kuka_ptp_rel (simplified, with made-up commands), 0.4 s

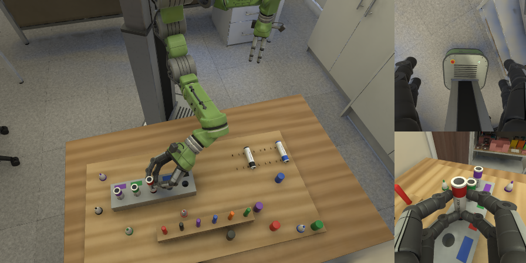R joints 54 -20 55 69 88 98 -50, 165 -682 102, -55 -73 -41, -80 60 -1, 16, tips 19 -17 147, 18 15 146, -18 8 144, -18 -8 144. L joints -24 -40 90 66 113 156 -133, 384 60 79, 0 0 -100, 0 -100 0, 126, tips 18 74 147, 18 -74 147, -18 -74 147, -18 74 147. Torso joints 654. Base. Camera 354 -933 831, -13 53 -84, 96 26 2

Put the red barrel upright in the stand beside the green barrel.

R: PTP_REL {A1 0.16, A2 0.52, A3 -1.66, A4 -0.91, A5 0.71, A6 -1.34, A7 2.38}
R: GRIP(1.2)
